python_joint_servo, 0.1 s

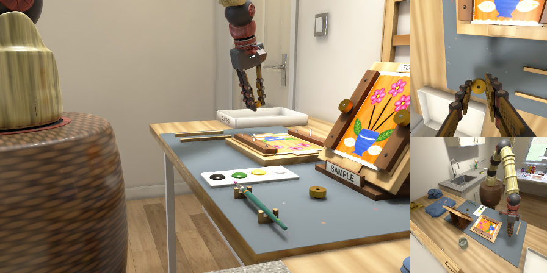R joints -20 41 8 84 -1 27 -61, 758 267 121, 32 11 -94, -94 15 -30, 27. Torso joints 246. Base. Camera -35 -666 270, 53 82 -21, 84 -54 -1
arm.servo_j([-0.354, 0.723, 0.141, 1.458, -0.024, 0.471, -1.064])
arm.gripper.move(0.027)
torso.move(0.246)
base.move(0.000, 0.000, 0.000)

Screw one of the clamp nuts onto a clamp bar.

arm.servo_j([-0.282, 0.627, 0.179, 1.565, -0.036, 0.336, -1.535])
arm.gripper.move(0.000)
